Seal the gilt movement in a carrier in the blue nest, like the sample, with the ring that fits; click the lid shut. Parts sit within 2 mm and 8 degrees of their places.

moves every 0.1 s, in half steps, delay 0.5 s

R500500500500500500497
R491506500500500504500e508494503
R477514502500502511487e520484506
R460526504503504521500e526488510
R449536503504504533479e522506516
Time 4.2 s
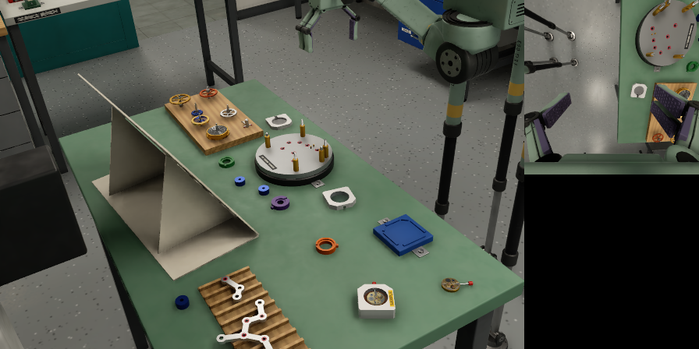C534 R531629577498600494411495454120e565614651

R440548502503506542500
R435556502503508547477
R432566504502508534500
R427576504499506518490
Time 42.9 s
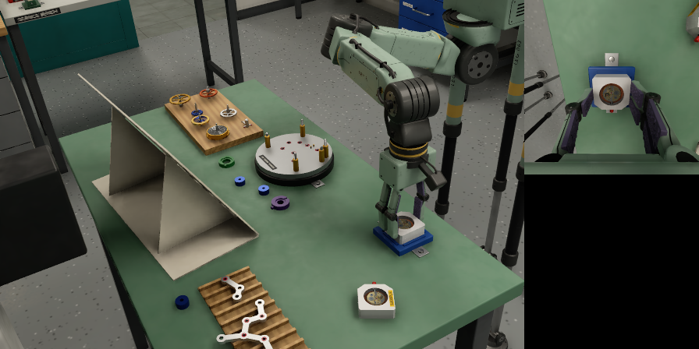C534 R553669459500600500411500454057e537615548

hold
hold
R500500500
hold
hold
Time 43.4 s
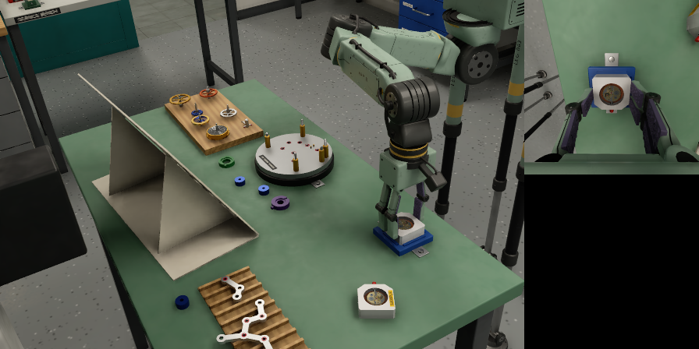C534 R553669459500600500411500454057e537615548

R500486500e504488505
R501462502498500501500e508476508
R502436505493500503500e509464520
R507420512484500507500e503462538
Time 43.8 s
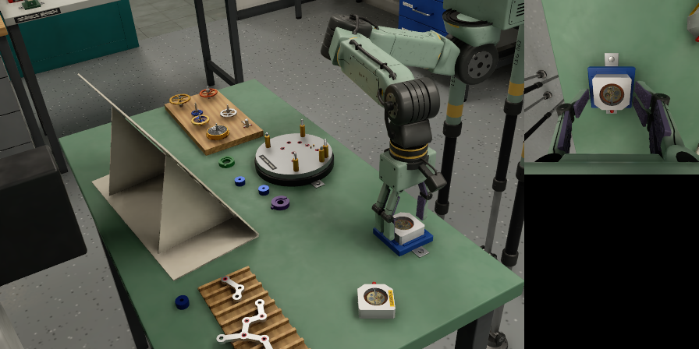C534 R553670459500600500411500454074e537615548

R511414519479500511500e492478547
R513414525479500511500e491482550
R510426524482500508500
R509444520487500506500
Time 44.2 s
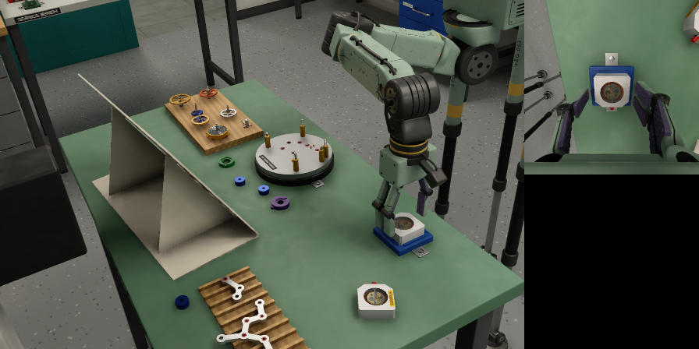C534 R553664459499600499411499453074e538611550

R506466513
R504484505498500501500
hold
hold
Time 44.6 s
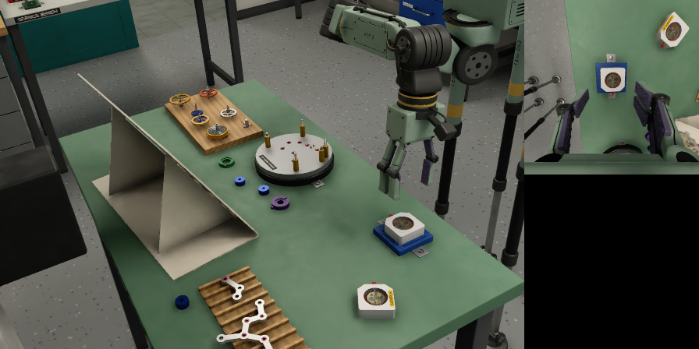C534 R555647464492598484412485455074e537605560

hold
hold
hold
hold
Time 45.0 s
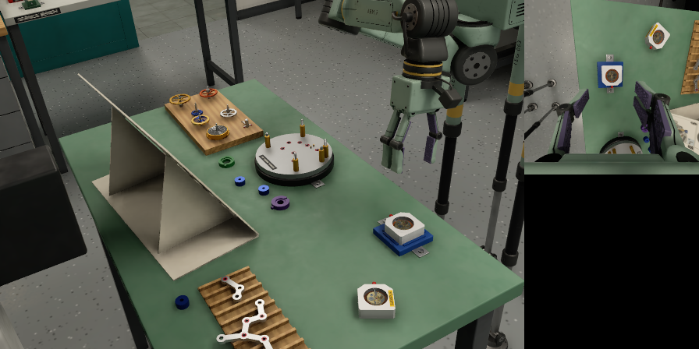C534 R556640466490597479412482455074e538604562

hold
hold
hold
hold
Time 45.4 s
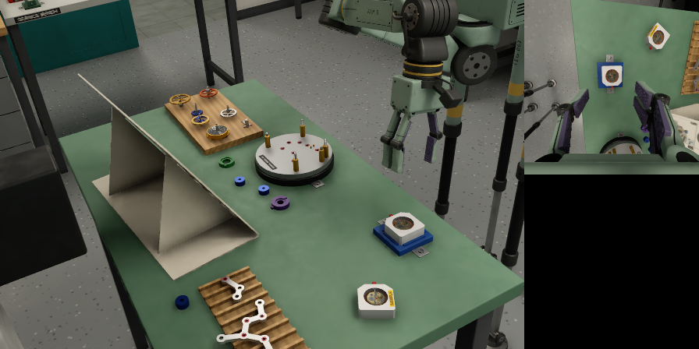C534 R556640466490597480412482455074e538604562

hold
hold
hold
hold
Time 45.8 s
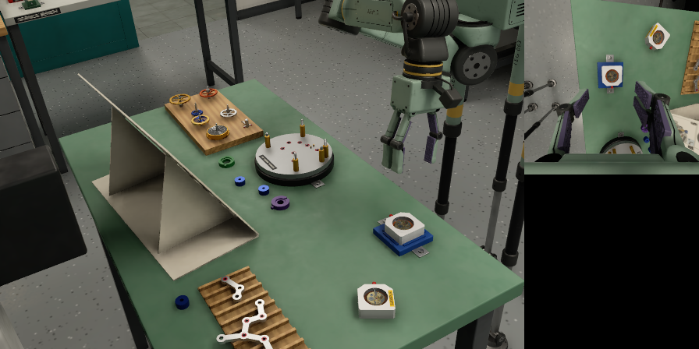C534 R556640466490597480412482455074e538604562

done
